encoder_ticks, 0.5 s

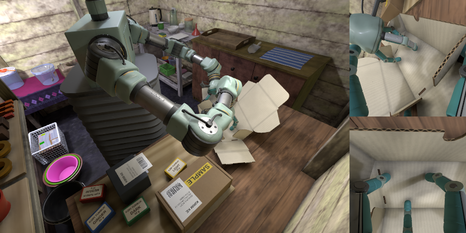R joints 62 44 -77 105 102 -106 37, 465 -226 837, 1 1 -100, 57 82 1, 83, tips 0 -50 147, 43 25 147, -43 25 147. L joints 58 19 -78 82 118 -50 17, 489 -118 877, -7 -84 -53, -84 34 -43, 142, tips 0 105 130, 89 -51 134, -91 -53 133. Torso joints 396. Base. Camera 203 -729 1435, 6 73 -68, 99 -15 -6
2750,2551,1177,3241,3213,839,2468,83,0,-50,147,43,25,147,-43,25,147,2706,2264,1162,2976,3389,1480,2236,142,0,105,130,89,-51,134,-91,-53,133,396,0,0,2048

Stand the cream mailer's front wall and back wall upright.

2736,2547,1174,3232,3195,846,2467,83,0,-51,147,37,28,147,-45,26,147,2709,2275,1163,2985,3395,1474,2239,142,0,93,138,76,-44,141,-82,-46,139,395,0,0,2048
